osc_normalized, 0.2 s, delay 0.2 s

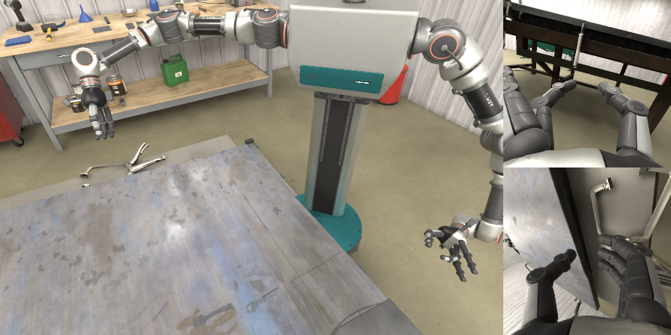R 510 -686 982, 49 37 -79, -63 -47 -61, 33, tips 0 -26 145, 23 25 147, 0 25 146, -23 25 147. L 362 404 673, 83 -52 21, -55 -82 16, 33, tips 0 26 145, 23 -102 129, 0 -25 146, -23 -101 131. Base. Camera 1096 94 1508, -71 -30 -64, -37 93 -4

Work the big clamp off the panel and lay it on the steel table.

done
